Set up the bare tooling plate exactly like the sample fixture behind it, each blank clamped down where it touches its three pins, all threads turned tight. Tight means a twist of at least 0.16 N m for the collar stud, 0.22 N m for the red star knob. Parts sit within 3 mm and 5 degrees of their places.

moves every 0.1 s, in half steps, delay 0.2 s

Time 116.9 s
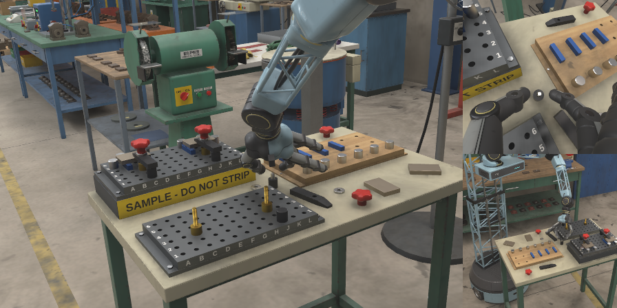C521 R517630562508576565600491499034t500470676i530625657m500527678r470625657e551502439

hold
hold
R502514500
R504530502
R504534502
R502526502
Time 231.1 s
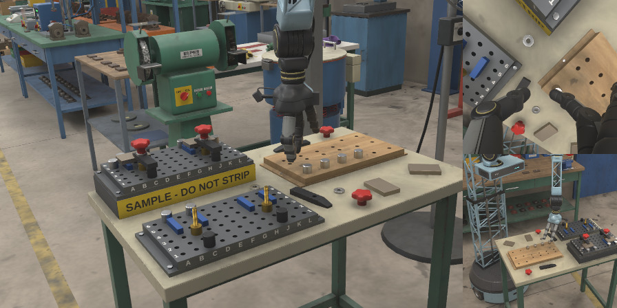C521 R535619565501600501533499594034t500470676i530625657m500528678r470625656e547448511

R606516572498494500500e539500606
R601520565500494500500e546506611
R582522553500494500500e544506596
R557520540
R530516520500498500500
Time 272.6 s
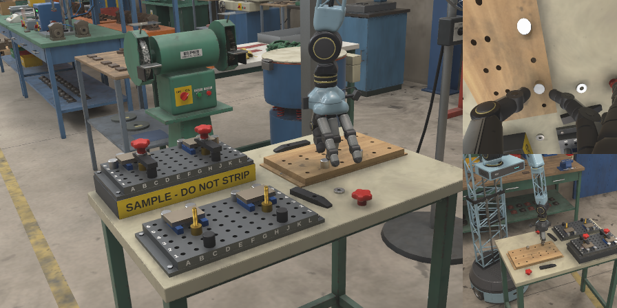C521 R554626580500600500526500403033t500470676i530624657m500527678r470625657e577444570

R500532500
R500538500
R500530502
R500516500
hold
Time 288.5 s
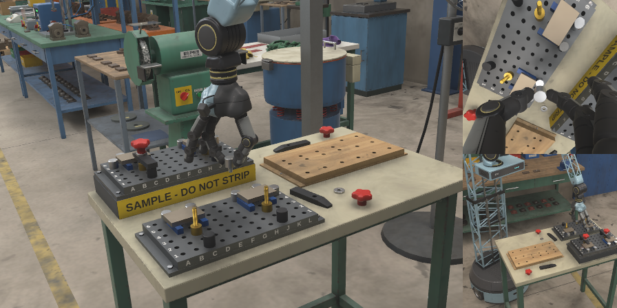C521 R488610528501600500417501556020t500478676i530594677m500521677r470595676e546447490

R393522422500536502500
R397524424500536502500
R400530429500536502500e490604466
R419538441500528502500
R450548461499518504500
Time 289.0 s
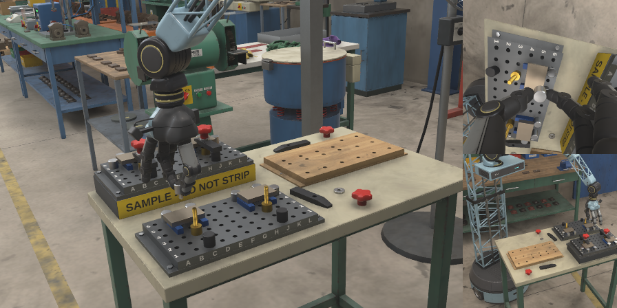C521 R464615510501600500437501578020t500478676i530594677m500521677r470595676e542470474

R478544485499508504500
R494530499
R499516504
R500508502
hold
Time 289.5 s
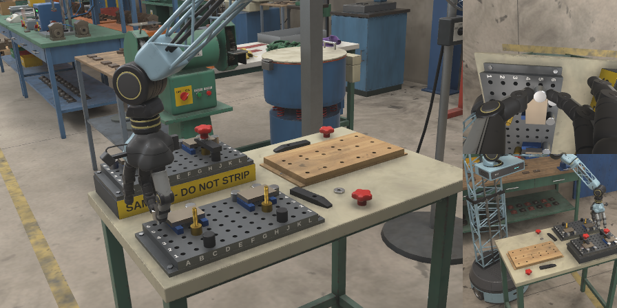C521 R451625501501600500449500586020t500478676i530594677m500521677r470595676e541489472

hold
hold
hold
R500506502502500500500
R502514502
R502518500502500500500
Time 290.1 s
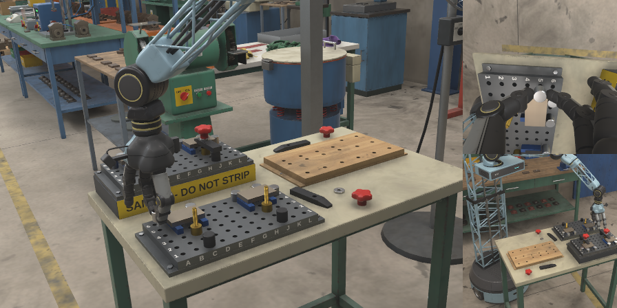C521 R451626501500600500449500586020t500478676i530594677m500521677r470595676e540489473

R502518500
R502522500
R502524500
R500514500500500500500
hold
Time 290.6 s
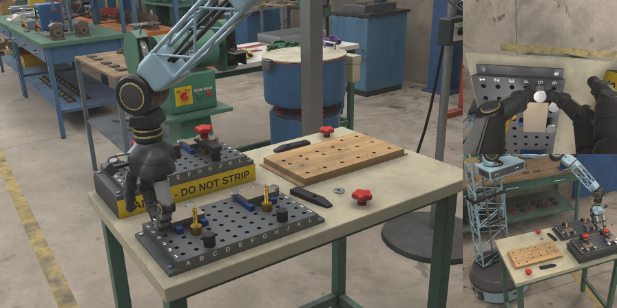C521 R452631501500600501449499586020t500478676i530594677m500521677r470595676e541494473

hold
hold
R500502502t500508497m500489496
Rt500503499m500496499
Rt500499500m500501500
hold
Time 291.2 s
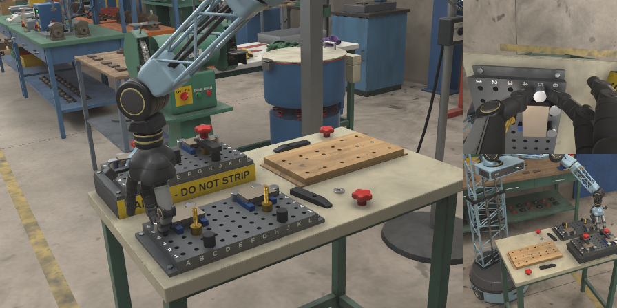C521 R451633501500600501449499586020t500478676i530594677m500520677r470595676e541495473

Rt500499500m500501500
R502500500t500499500
Rt500497500m500503500
Rt500494500i500510495m500505500r500510495
Rt500493500i500517491m500506500r500517491
Rt500493500i500523486m500503500r500517490
R500498500i500519487r500516489
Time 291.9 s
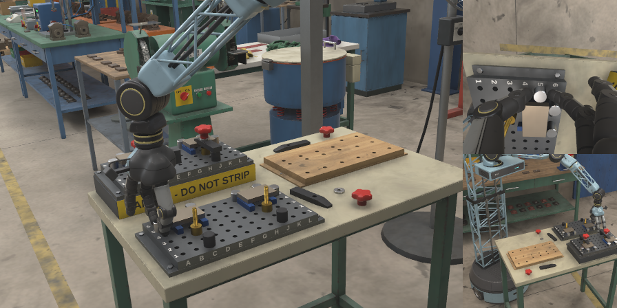C521 R451633501500600501449499586029t500473676i530599675m500526678r470599674e541495473

R500492500t500496500i500512491r500513490
R502482500t500499500i500508493r500511491
R508458503t500502500r500507494
R518432504i500504497r500504497e503428476
R538414505r500502498
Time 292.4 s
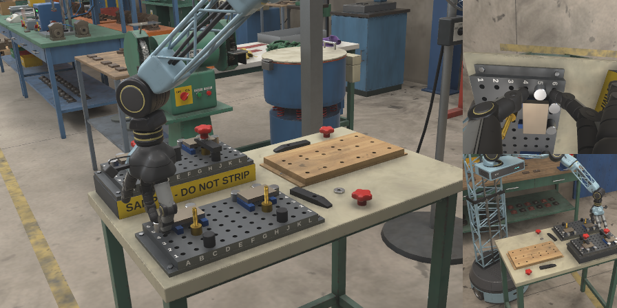C521 R452631501500600501449499586037t500467676i530622660m500528678r470621659e541494473

R560414508
R581438512t500501500
R599474515498502498500r500504496
R595528514r500505496
R575568514e497508508
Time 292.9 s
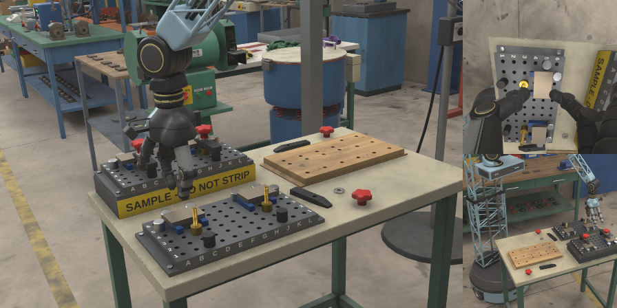C521 R466613503499600501449499586035t500470676i530625657m500528678r470620661e543468467

R549580508r500504496e491536511
R530566504r500501499e493534509
R516538502e495524505
R510516501e498510504
R504504502e500502500
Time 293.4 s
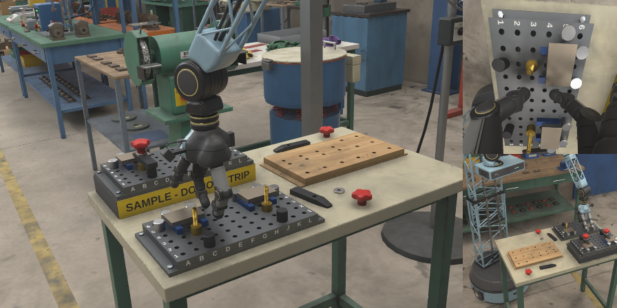C521 R481628505500600500450500587034t500470676i530625657m500528678r470625657e543467469

Re500502498
R500500500
hold
hold
R496500499
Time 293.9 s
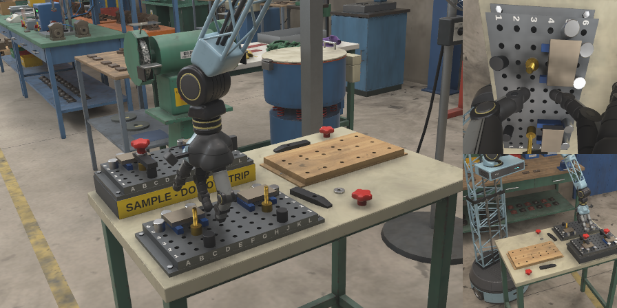C521 R482629506500600500450500587034t500470676i530625657m500528678r470625657e543469469

R490500497
R488500496
R490500497
R492500499
R490498497
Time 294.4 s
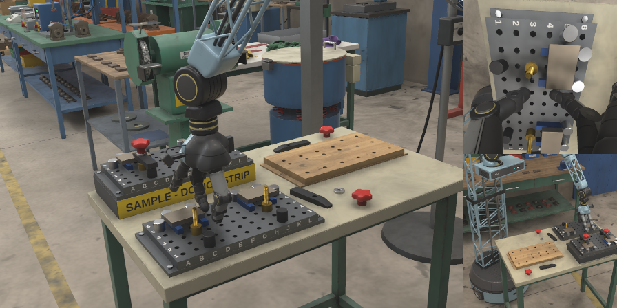C521 R480629505500600500450500587034t500470676i530625657m500528678r470625657e542470468

Rm500501501
hold
hold
R506500503
R513496508t500499500m500502500
R519476527m500502500
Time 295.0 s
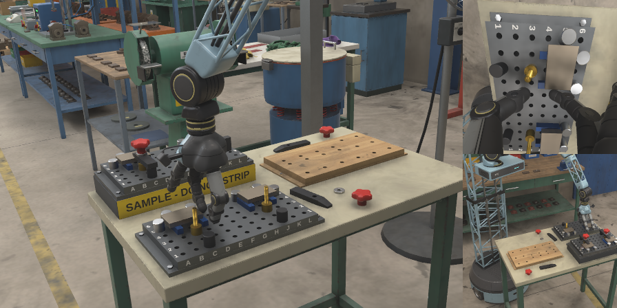C521 R478629505500600500450500587034t500470676i530625657m500527678r470625657e542471468

R524452547m500501500
R533432575
R541422592500502500500e510426548
R547420605e513426556
R549424607498502498500e516430561
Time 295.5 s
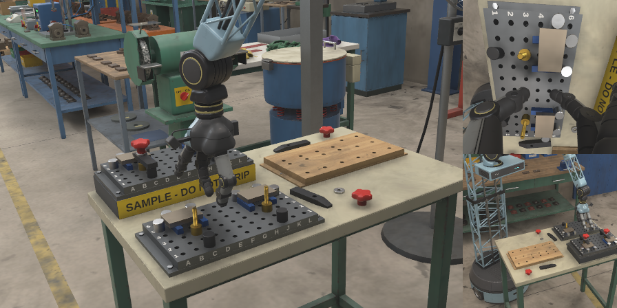C521 R484620514500600500450500587036t500469676i530625657m500529678r470625657e543461474

R550428613500502498500e518436567
R550436617500504498500e518446567
R553454620e515462574
R557476624e512480582
R556504626500502498500e507500588
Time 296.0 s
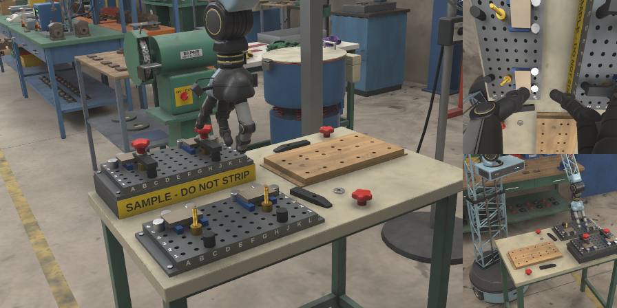C521 R496601542499600500452499588036t500469676i530625657m500529678r470625657e548442490

R555522624e504518593
R555538620500504500500e502532595
R555548620e505540599
R553552620e508546598
R553552620500502500500
